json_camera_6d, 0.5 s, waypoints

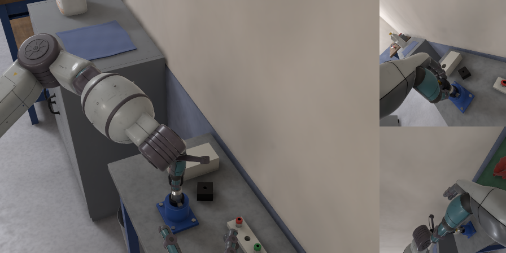R 19 217 909, -11 -78 62, 92 16 36, 119, tips 21 -14 152, 30 130 154, 6 130 155. L -38 141 1280, 0 76 66, -3 65 -76, 32, tips 23 -30 153, 35 -82 155, 9 -84 154. Base. Camera 1123, 0 -75 -66
{"right": {"position": [0.019, 0.217, 0.909], "rotation": [0.375, -0.610, -0.697, 0.921, 0.159, 0.356], "gripper": 0.119, "thumb": [0.021, -0.014, 0.152], "index": [0.030, 0.130, 0.154], "middle": [0.006, 0.130, 0.155]}, "left": {"position": [-0.038, 0.141, 1.280], "rotation": [1.000, 0.019, -0.022, -0.029, 0.655, -0.755], "gripper": 0.032, "thumb": [0.023, -0.030, 0.153], "index": [0.035, -0.082, 0.155], "middle": [0.009, -0.084, 0.154]}, "base": [0.000, 0.000, 0.000]}

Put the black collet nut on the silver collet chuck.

{"right": {"position": [0.019, 0.217, 0.909], "rotation": [0.376, -0.611, -0.697, 0.921, 0.159, 0.356], "gripper": 0.119, "thumb": [0.021, -0.014, 0.152], "index": [0.030, 0.130, 0.154], "middle": [0.006, 0.130, 0.155]}, "left": {"position": [-0.038, 0.150, 1.289], "rotation": [1.000, 0.012, -0.028, -0.029, 0.648, -0.761], "gripper": 0.018, "thumb": [0.024, -0.049, 0.148], "index": [0.033, -0.071, 0.152], "middle": [0.009, -0.075, 0.151]}, "base": [0.001, 0.000, 0.000]}
